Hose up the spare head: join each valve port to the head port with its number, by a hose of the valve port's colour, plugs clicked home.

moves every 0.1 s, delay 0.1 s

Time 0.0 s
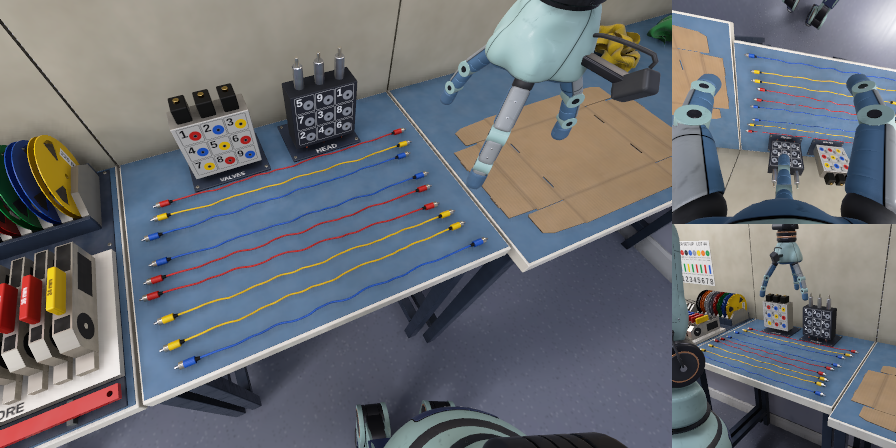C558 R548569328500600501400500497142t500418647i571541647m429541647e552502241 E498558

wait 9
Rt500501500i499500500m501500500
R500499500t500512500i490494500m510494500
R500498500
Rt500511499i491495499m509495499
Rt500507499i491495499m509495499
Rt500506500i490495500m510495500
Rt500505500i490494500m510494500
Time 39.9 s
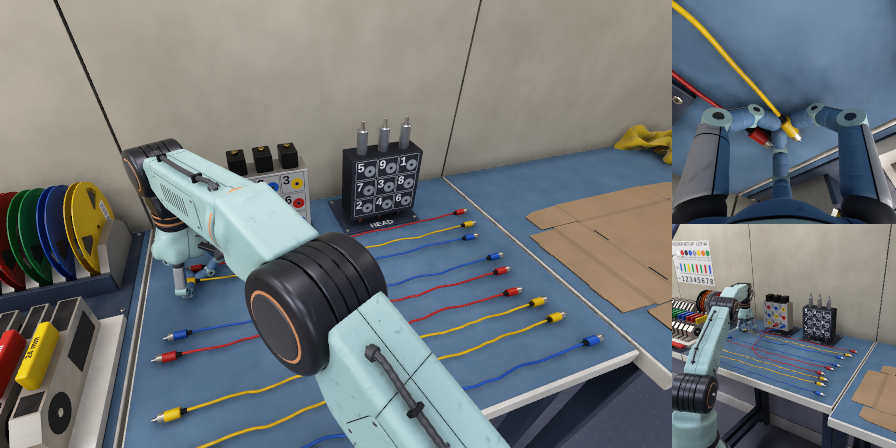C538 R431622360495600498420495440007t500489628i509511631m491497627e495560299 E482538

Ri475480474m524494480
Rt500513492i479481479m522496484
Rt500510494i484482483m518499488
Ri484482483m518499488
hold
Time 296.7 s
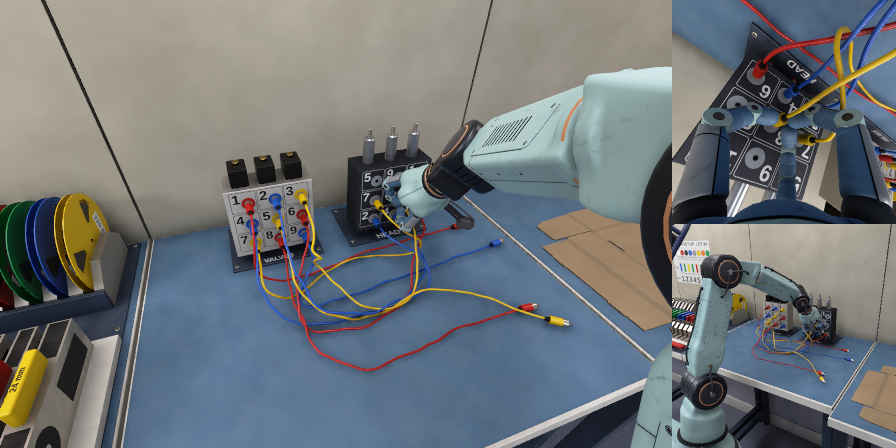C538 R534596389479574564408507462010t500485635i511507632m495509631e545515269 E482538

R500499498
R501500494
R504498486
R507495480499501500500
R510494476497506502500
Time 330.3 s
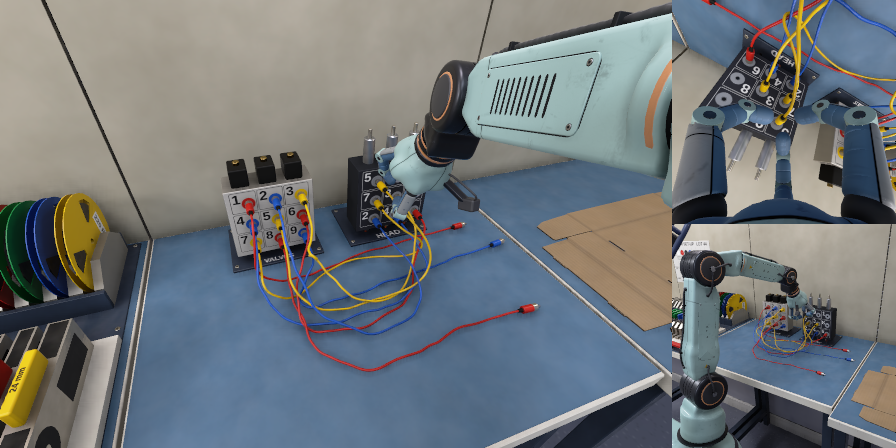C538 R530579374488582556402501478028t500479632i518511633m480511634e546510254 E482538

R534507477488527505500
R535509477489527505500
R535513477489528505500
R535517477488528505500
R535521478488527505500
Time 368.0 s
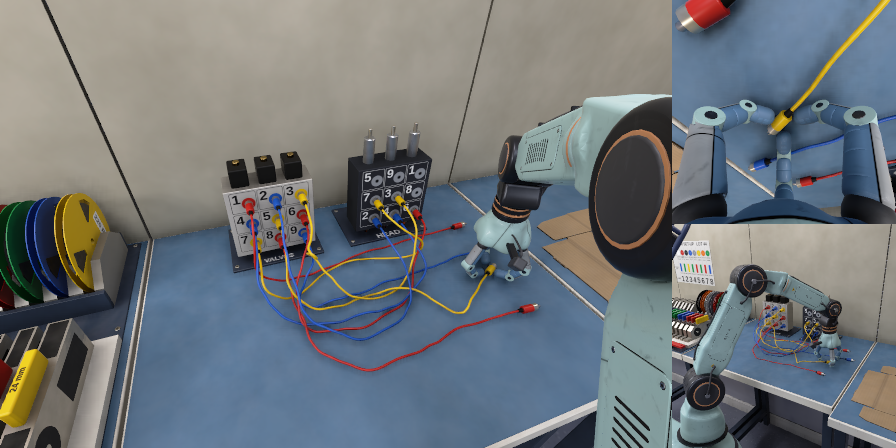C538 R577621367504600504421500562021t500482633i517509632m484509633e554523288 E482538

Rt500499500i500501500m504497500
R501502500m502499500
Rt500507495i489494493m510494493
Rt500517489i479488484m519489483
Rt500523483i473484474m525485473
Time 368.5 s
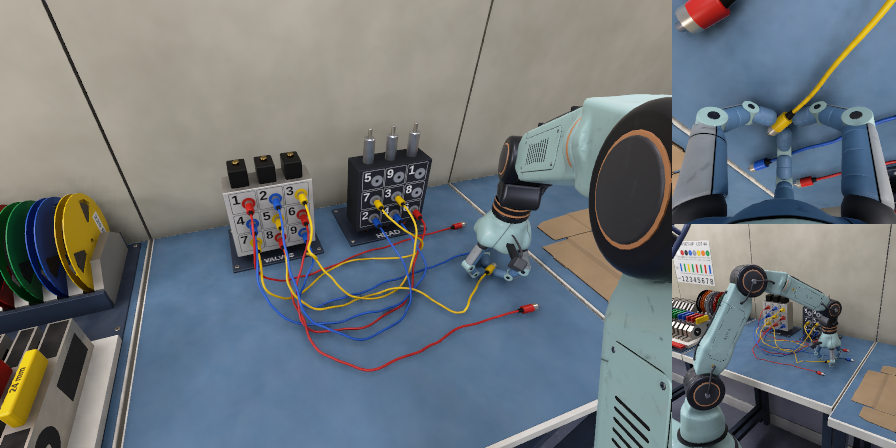C538 R577621367504600504421500562015t500483632i514509631m489507631e554523287 E482538

Rt500521485i477485478m521487479
Rt500518488i484487487m514489486
Rt500516490i488490491m512490490
Rt500516489
Rt500518487i485488488m514489487
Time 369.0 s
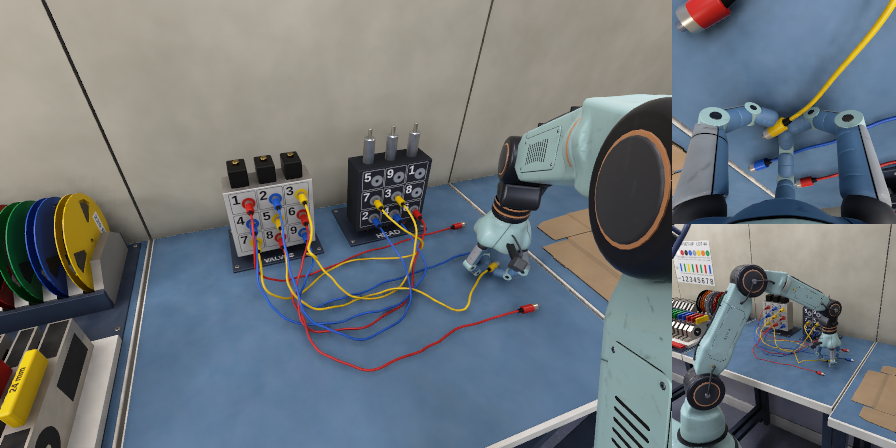C538 R577621367504600504421500562008t500484632i507508627m494506628e554523287 E482538

R500496500i486488488
R500484500t500516489i488490490m512490489
R495472501501497500500t500513491i492492494m508492493
R486464501503490499500t500509494i496494498m504495497
R477460502505484499500t500508495i498495499m502496498
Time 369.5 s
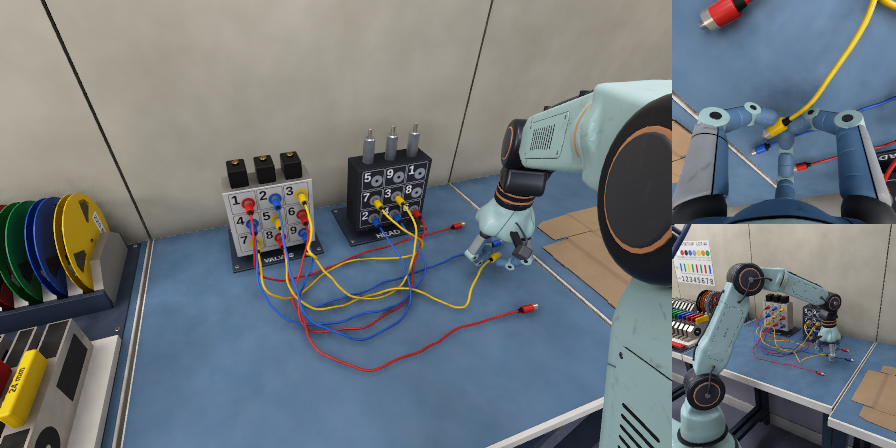C538 R575613367504600506419500558008t500484633i507508628m494506628e553522285 E482538

R470458503507480498500t500507495i498496499m502496498
R467459504508478498500t500509495i497495498m503495498
R465460504509476498500
R463464504509475497500t500510494i495494497m504495497
R461470504509474497500t500511494m505494496
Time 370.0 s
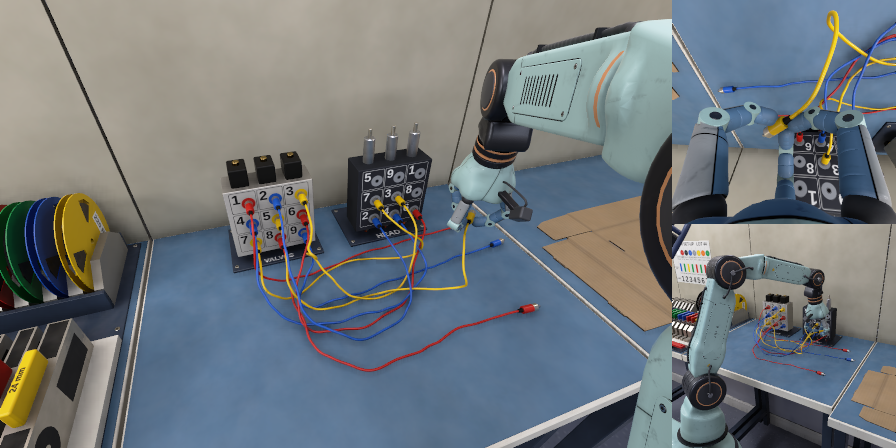C538 R558590370503598522402498521009t500483634i508508629m493507629e547515272 E482538

R461479505510473498500i494493496m506494496
R462488505510473498500
R461495506510473498500t500511493
R461501507509474498500
R465506510508477498500
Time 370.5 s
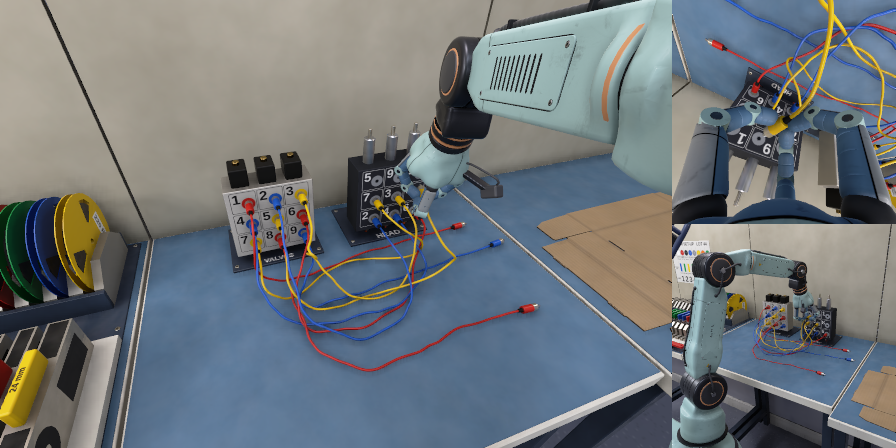C538 R533582374491591539407506465009t500484634i508508630m494507630e545513263 E482538

R473511516506484499500
R482514518504491500500
R489513516t500510494i495494497m504495497
R495508511t500509495i496495498m503495498
R498504507500500500500i497495498
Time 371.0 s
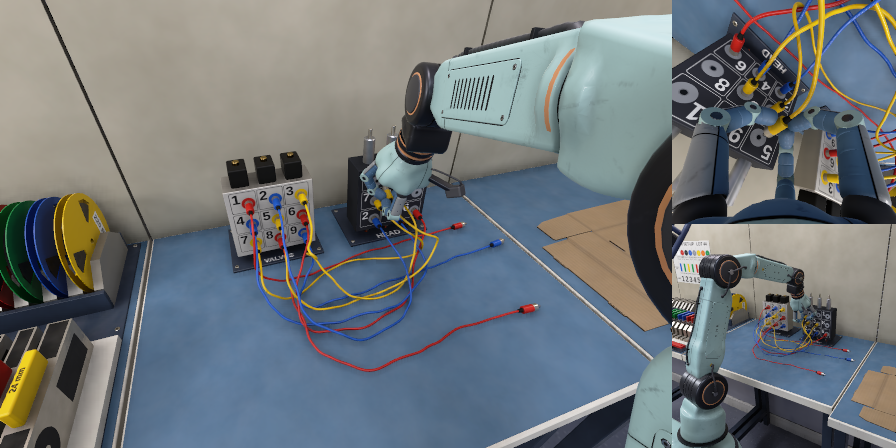C538 R524587382486589543414510451009t500483634i508508630m493507630e544515270 E482538

hold
Ri496494497
hold
hold
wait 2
R499499504500495498500
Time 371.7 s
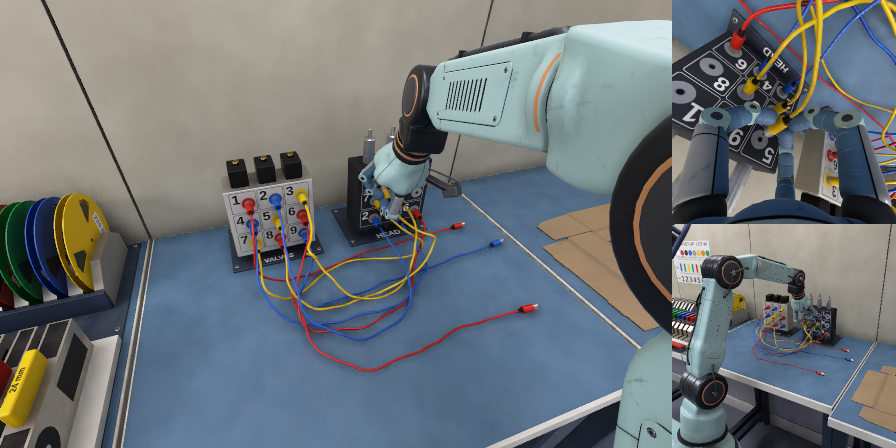C538 R523588383486589543414510451009t500483635i508508631m493507631e544515271 E482538

R498498508500491495500
R497499509500493496500
R497500507
R498500505
R498499505
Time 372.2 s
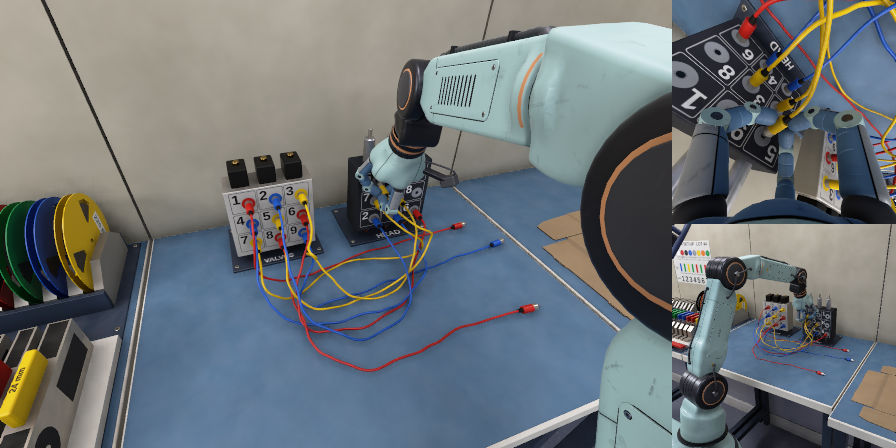C538 R522588386486590542419514443009t500483635i508508631m493507631e543517275 E482538

R498498504502501502500t500510494i495494496m504494496
R498497503505503503500t500511493i493493495m505494496
R498496502507504505500t500512493i492492494m505493495
R497496501507504506500
R498496502508505506500
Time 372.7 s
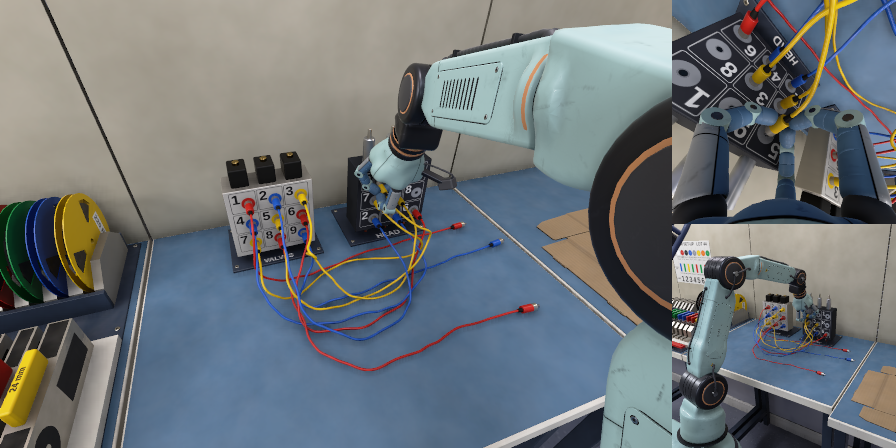C538 R522587387484587547417514447009t500484634i510508631m495507630e543516273 E482538

R498496502509505506500t500512492
R497496501510505507500
R496497501509506507500
R497497501506504504500
hold
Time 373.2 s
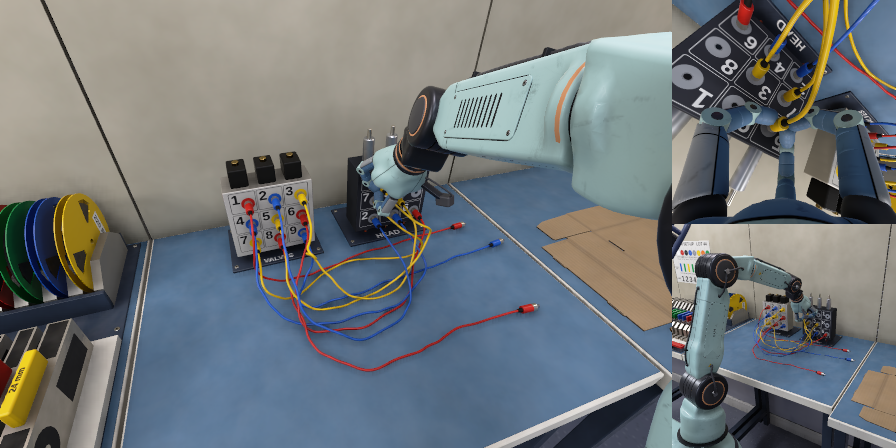C538 R521586387480576562410511457008t500484635i508508631m495507630e544513265 E482538

Ri494494496
hold
hold
R498498502t500518487i488490490m511489489
R498497502t500524479i480485479m518485478
R497497502t500526477i478484476m520483475
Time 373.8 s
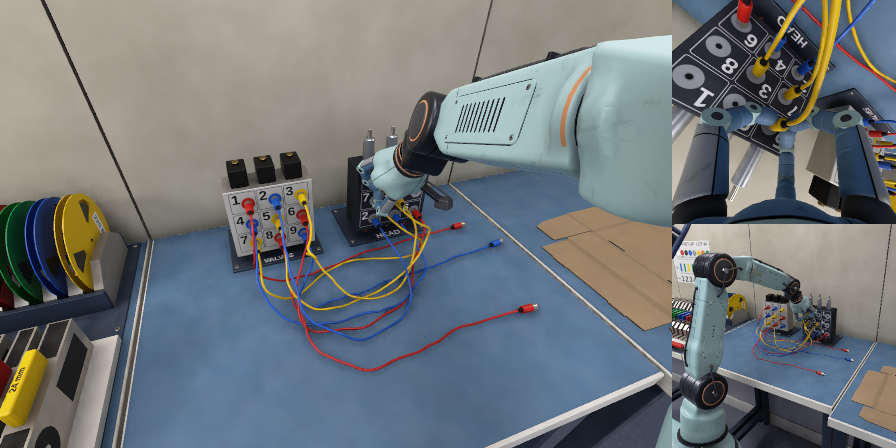C538 R521585387480575563410511459007t500484634i507507630m495507630e544513265 E482538

hold
Rt500525479i478485476
hold
R497498502
hold
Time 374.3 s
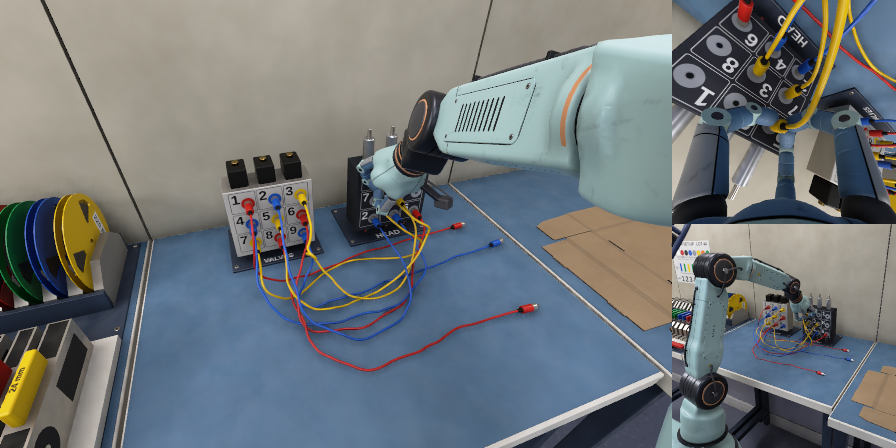C538 R521585387480575563410511459006t500485634i507506630m495507630e544513265 E482538

hold
R498498499
R499498496
R499498496
hold
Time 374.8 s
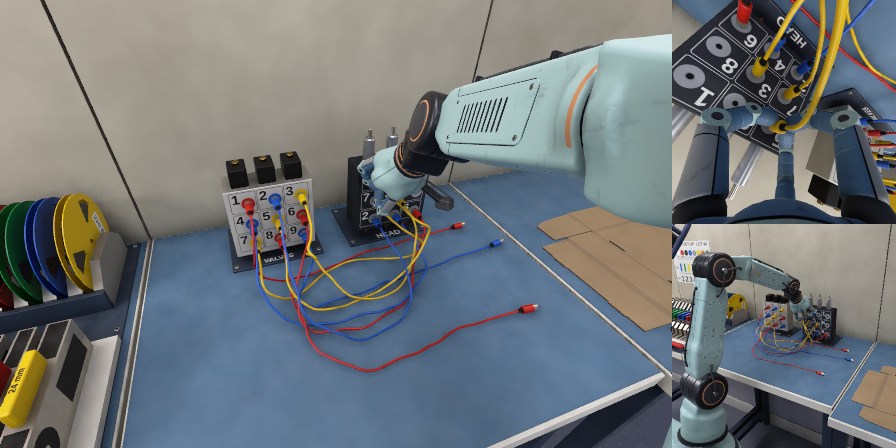C538 R521585386480575563410511459004t500485634i506504629m494506629e544513263 E482538

Rt500523480i481489480m519486480
Rt500520483i484492485m516488486
Rt500518486i487494489m512490490
Rt500515489i490495493m509492494
Rt500513490i492496494m507493495
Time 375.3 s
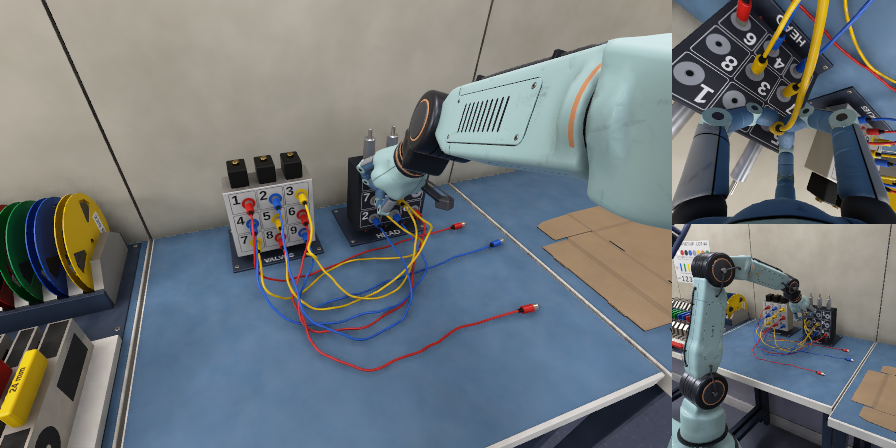C538 R521584386480574564410511458004t500485634i506503629m495506628e545513263 E482538

Rt500512491i494497496m505494497
Rt500511492i495497496m504494498
Ri496497496m503494498
Rt500510493i496497497
R500500499t500509494i497498498m502495499
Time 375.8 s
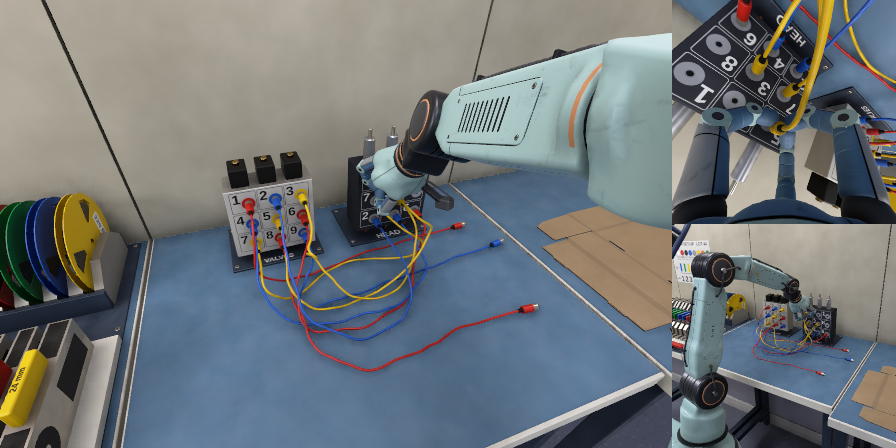C538 R521584386480574564410511458005t500485634i507504630m495507629e545513263 E482538

R501501496
R502501492
R505498486m501495499
R507495482499501501500
R512494481497506502500
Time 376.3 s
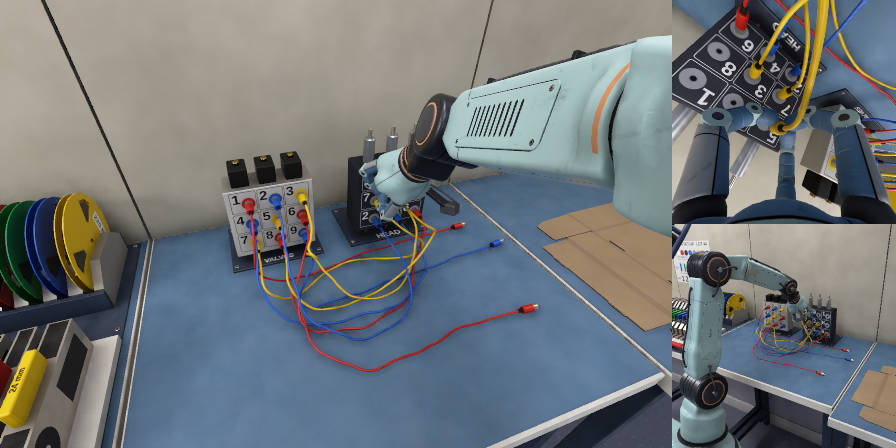C538 R522584381480574564410511459006t500485634i507505630m495508630e545512259 E482538

R517495483495511502500
R519498488493515503500
R518500493493516503500
R518501496493516503500
R518501496493517503500
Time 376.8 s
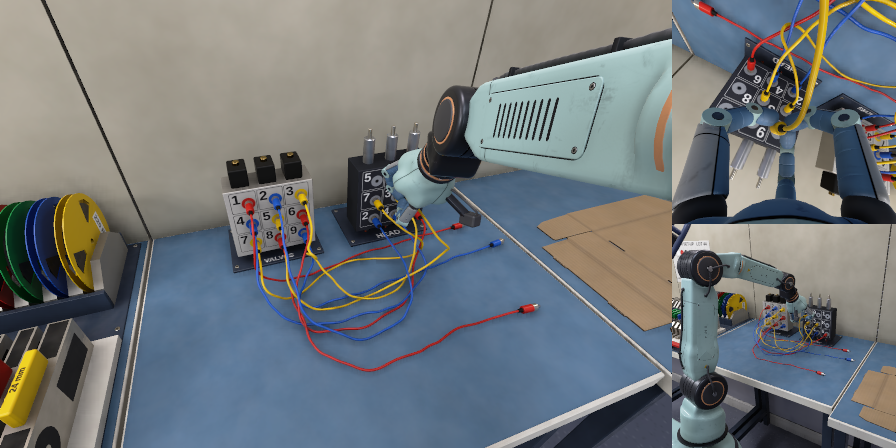C538 R532582374490580560402502480006t500485634i507505630m495508630e546510253 E482538

R518502496492516503500
R518503496492516504500
R517504496493516504500
R517504496493517503500
R517505496493516503500
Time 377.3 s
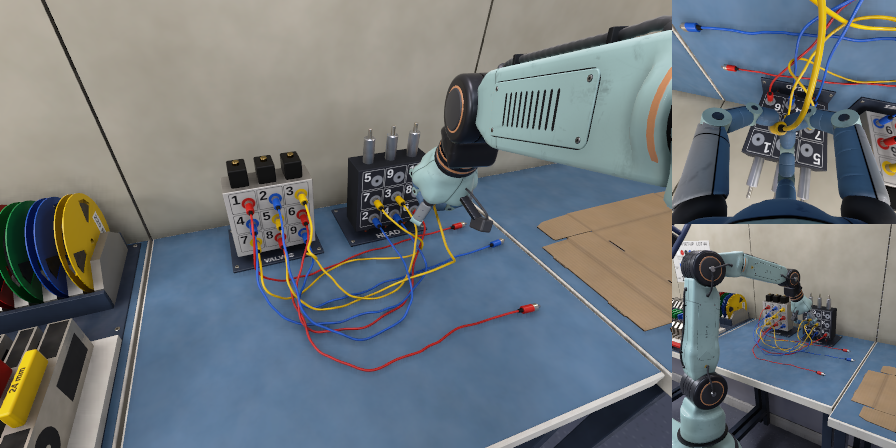C538 R542584371500587549401494512006t500485634i507505630m495508630e546511255 E482538

R518508496493516503500
R518509496493517503500
R517510496492516503500
R518512496492516504500
R518512497493516504500
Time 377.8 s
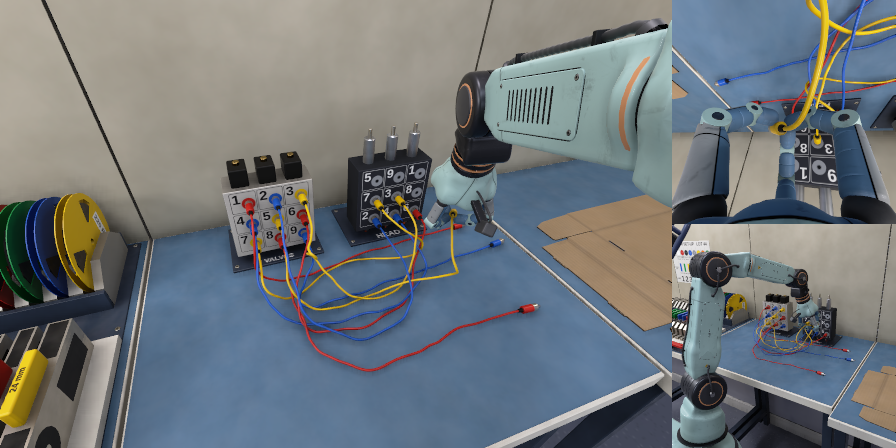C538 R553590368508594534412491546006t500485634i507505630m495508630e546512262 E482538

R518514496493516503500
R518515496493516503500
R518517496493516503500
R518518496493516503500
R518518496493516503500t500508494i496498496
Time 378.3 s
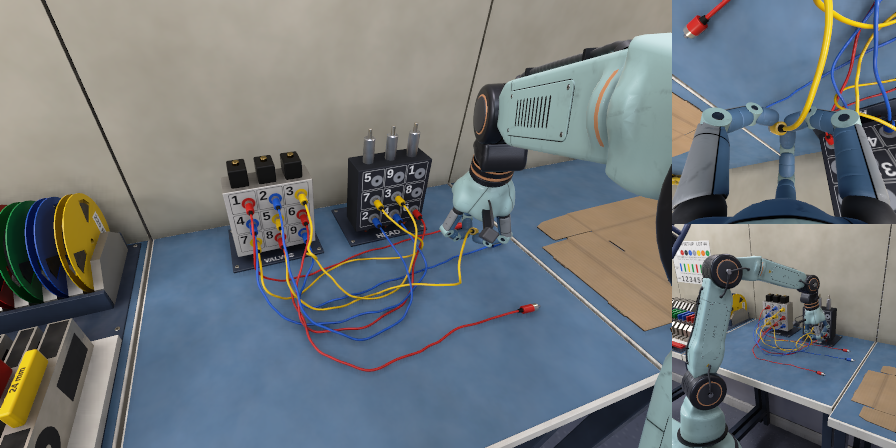C538 R563599366509598518431493572006t500485634i507505630m495508630e547515271 E482538

R518518497493516503500
R519519497493516504500
R520520497493516504500i498497498
R523521500495512502500
R524521502496508501500
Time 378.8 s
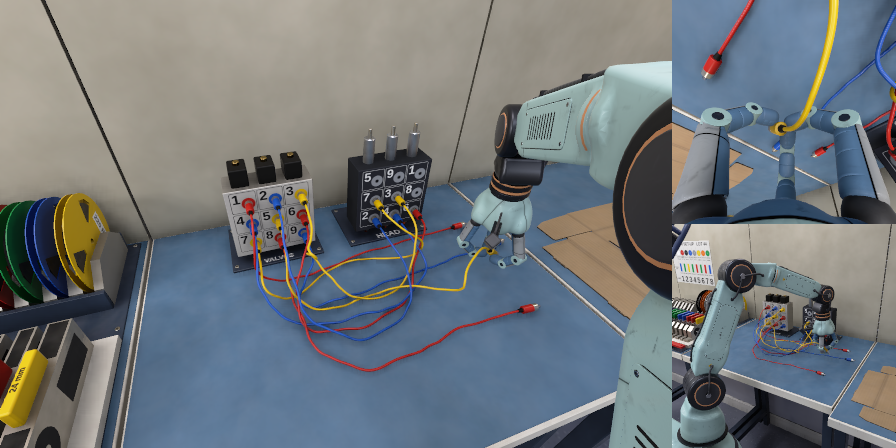C538 R574610364506600504454500589006t500485634i507505630m495508629e551520281 E482538

R520519503498505501500
R515516503
R510513502
R507511502
R505510502t500508495i497498498m501495500
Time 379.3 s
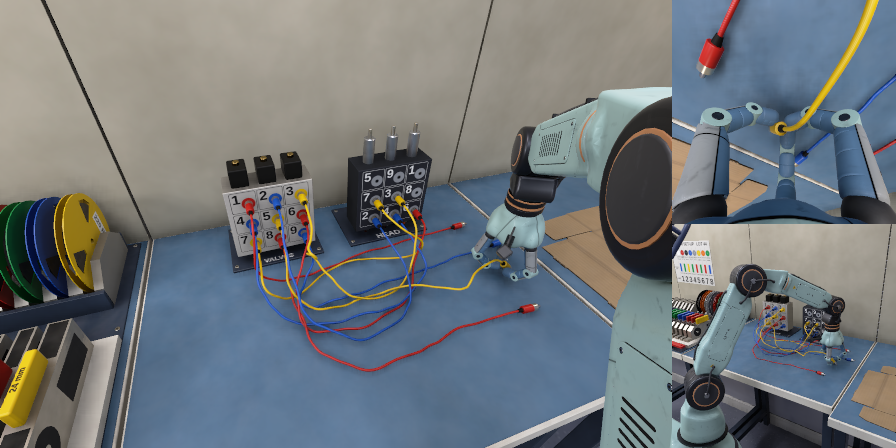C538 R582618365505600501458501591006t500485634i507505630m495508629e555523287 E482538

R504509501
R503505501
Rt500503499m502497498
Ri497499498m503497498
Rt500502503i498500503m501498503
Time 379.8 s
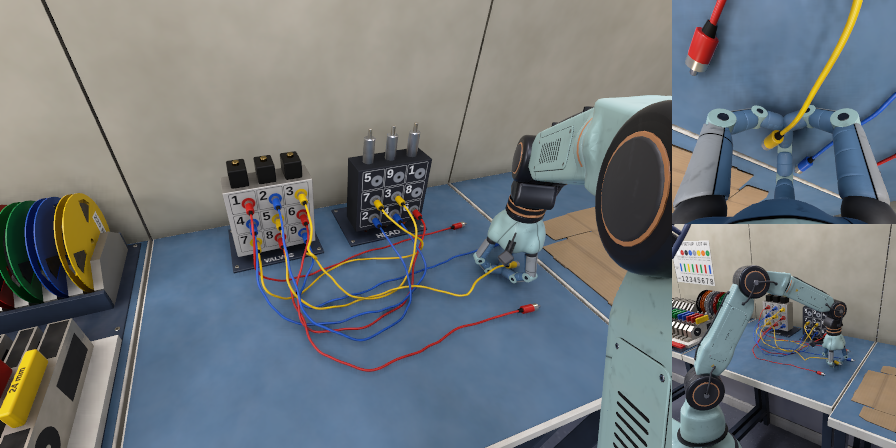C538 R583621366505600501458501591000t500491630i507503630m494504630e556524288 E482538

Rt500491502i507505503m491504503
Rt500487502i511507502m487506502
Rt500488500
hold
hold
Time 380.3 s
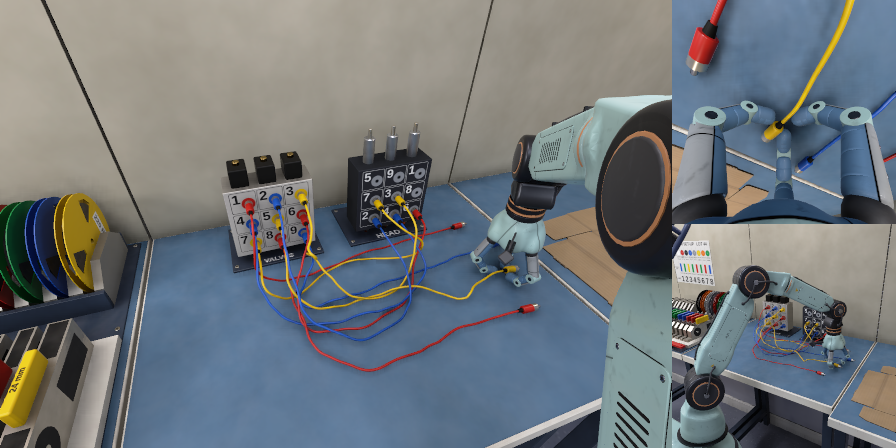C538 R583621366505600502458501591023t500480633i516509632m483509632e556524288 E482538

Ri502501500m499501500
Ri502501500
hold
Ri500501500
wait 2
R499489499
R497481497
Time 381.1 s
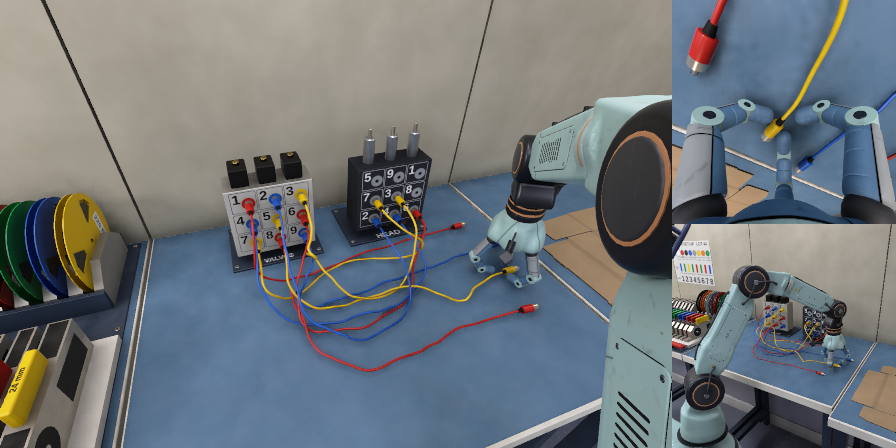C538 R583621366505600502458501591027t500478633i519511632m482511632e556524288 E482538

R494487491i500499500
R491498487
R494501492
hold
hold
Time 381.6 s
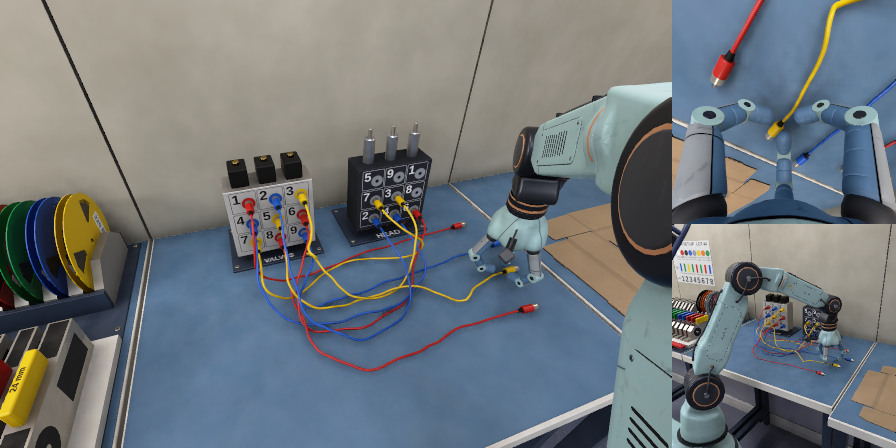C538 R581616362505600502458501591027t500478633i519510632m482511632e554521283 E482538

hold
R499500499
hold
R500500500
hold
R501501501500499500500
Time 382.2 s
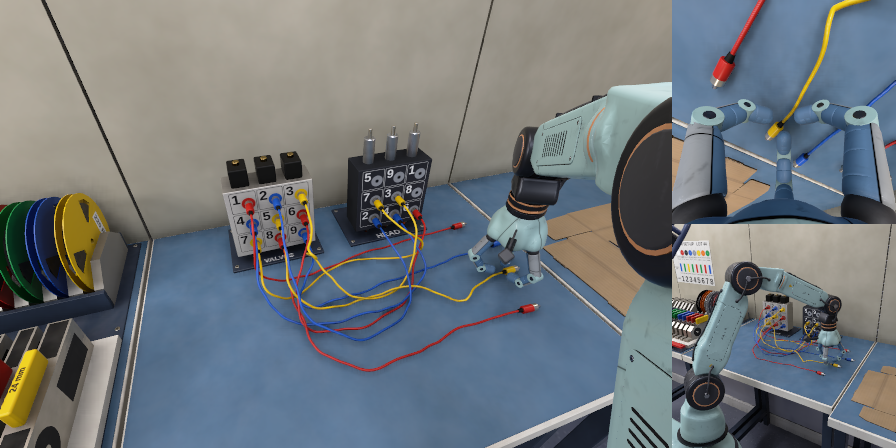C538 R580616361505600502458501591027t500478633i519510632m482511632e553521283 E482538

R507503506500497500500
R513505511500495500500
R513507512500495500500
R509509509500496500500
R504509504
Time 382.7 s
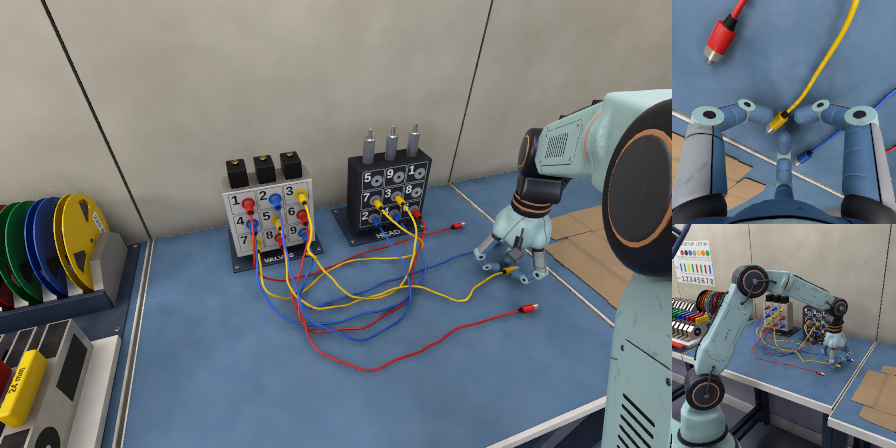C538 R585619366505600502452501588027t500478633i519510632m482511632e556523287 E482538

R501508501
R500505500
hold
Ri500501501
hold
Rt500505500i496499501m504498500
hold
Rt500505500i496498501m504498500
